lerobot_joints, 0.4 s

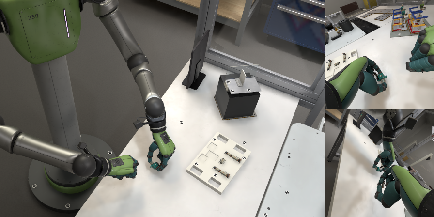R joints 61 20 -73 62 106 -45 -68, 631 18 66, 16 24 -96, 8 96 26, 0, tips 18 36 106, 19 56 108, 6 45 63, -10 43 56, -22 42 51. L joints 29 16 -25 87 20 -68 43, 636 128 47, 2 -36 -93, -98 -21 6, 20, tips 15 -23 124, 15 -71 125, 6 -45 63, -10 -43 56, -22 -42 51. Camera 1221 -334 1241, -51 41 -76, 57 82 6
{"right_j1.pos": 60.7, "right_j2.pos": 19.9, "right_j3.pos": -73.1, "right_j4.pos": 61.9, "right_j5.pos": 106.1, "right_j6.pos": -45.2, "right_j7.pos": -68.0, "right_grip.pos": 0, "right_thumb_x.pos": 17.6, "right_thumb_y.pos": 35.8, "right_thumb_z.pos": 105.6, "right_index_x.pos": 19.0, "right_index_y.pos": 55.8, "right_index_z.pos": 107.7, "right_middle_x.pos": 6.4, "right_middle_y.pos": 45.1, "right_middle_z.pos": 63.0, "right_ring_x.pos": -10.4, "right_ring_y.pos": 42.8, "right_ring_z.pos": 56.4, "right_little_x.pos": -22.0, "right_little_y.pos": 41.8, "right_little_z.pos": 50.7, "left_j1.pos": 28.7, "left_j2.pos": 15.6, "left_j3.pos": -24.5, "left_j4.pos": 86.6, "left_j5.pos": 19.9, "left_j6.pos": -68.3, "left_j7.pos": 43.5, "left_grip.pos": 21, "left_thumb_x.pos": 15.1, "left_thumb_y.pos": -22.5, "left_thumb_z.pos": 124.2, "left_index_x.pos": 15.4, "left_index_y.pos": -70.5, "left_index_z.pos": 125.3, "left_middle_x.pos": 6.4, "left_middle_y.pos": -45.3, "left_middle_z.pos": 62.7, "left_ring_x.pos": -10.3, "left_ring_y.pos": -43.0, "left_ring_z.pos": 55.6, "left_little_x.pos": -22.0, "left_little_y.pos": -42.1, "left_little_z.pos": 50.8}

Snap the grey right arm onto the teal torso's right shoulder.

{"right_j1.pos": 53.3, "right_j2.pos": 21.0, "right_j3.pos": -62.8, "right_j4.pos": 65.4, "right_j5.pos": 113.8, "right_j6.pos": -40.8, "right_j7.pos": -75.7, "right_grip.pos": 0, "right_thumb_x.pos": 18.5, "right_thumb_y.pos": 38.7, "right_thumb_z.pos": 104.0, "right_index_x.pos": 19.6, "right_index_y.pos": 51.8, "right_index_z.pos": 105.5, "right_middle_x.pos": 6.4, "right_middle_y.pos": 44.4, "right_middle_z.pos": 63.0, "right_ring_x.pos": -10.6, "right_ring_y.pos": 43.1, "right_ring_z.pos": 56.4, "right_little_x.pos": -21.6, "right_little_y.pos": 41.9, "right_little_z.pos": 50.5, "left_j1.pos": 28.6, "left_j2.pos": 18.3, "left_j3.pos": -19.3, "left_j4.pos": 83.6, "left_j5.pos": 43.1, "left_j6.pos": -62.7, "left_j7.pos": 29.1, "left_grip.pos": 5, "left_thumb_x.pos": 16.1, "left_thumb_y.pos": -39.2, "left_thumb_z.pos": 120.4, "left_index_x.pos": 17.4, "left_index_y.pos": -53.6, "left_index_z.pos": 121.3, "left_middle_x.pos": 6.4, "left_middle_y.pos": -45.3, "left_middle_z.pos": 62.6, "left_ring_x.pos": -10.5, "left_ring_y.pos": -43.3, "left_ring_z.pos": 55.5, "left_little_x.pos": -21.6, "left_little_y.pos": -42.0, "left_little_z.pos": 50.7}
